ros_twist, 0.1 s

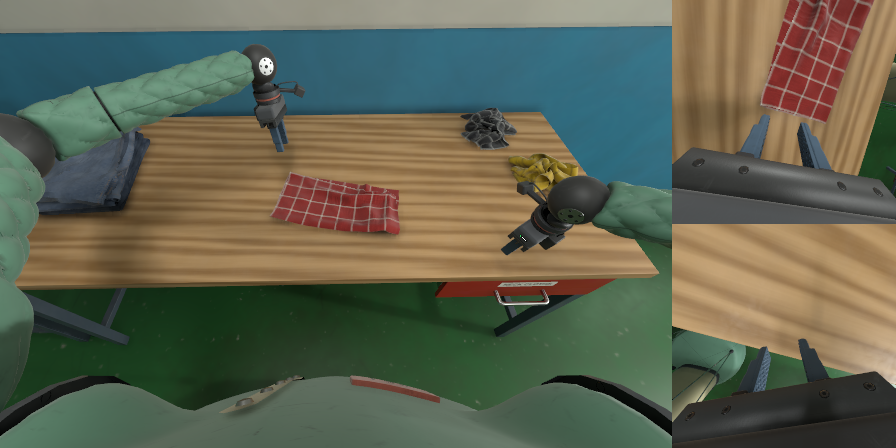R 496 -442 892, 14 -1 -99, 52 -85 8, 40. L 808 155 950, -22 -15 -96, -97 11 21, 40. Base. Head 0 54. Camera 135 -3 1495, 58 0 -82, 0 -100 0

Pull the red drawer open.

right_twist: {linear: {x: -0.140, y: -0.137, z: -0.068}, angular: {x: -0.18, y: -0.28, z: 0.57}}
right_gripper: {position: 0.040}
left_twist: {linear: {x: 0.000, y: 0.000, z: 0.000}, angular: {x: 0.00, y: 0.00, z: 0.00}}
left_gripper: {position: 0.040}
cmd_vel: {linear: {x: 0.000, y: 0.000}, angular: {z: 0.00}}
head: {pan: 0.00, tilt: 0.00}
